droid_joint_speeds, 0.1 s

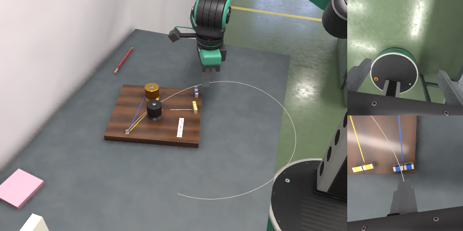R joints 51 135 -76 135 99 -62 67, 186 -566 64, -2 0 -100, -92 -39 2, 0. L joints 115 11 -92 80 114 -97 70, 577 -29 287, 0 0 -100, 0 -100 0, 110. Torso joints 566. Camera 925 -415 603, -71 -24 -67, -32 95 1

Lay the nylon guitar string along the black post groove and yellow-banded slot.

[-0.16, -0.30, 0.32, 0.11, -0.31, -0.31, 1.23, 1.00, 0.00, -0.01, 0.00, 0.00, 0.00, 0.00, 0.00, 0.00, 0.003]
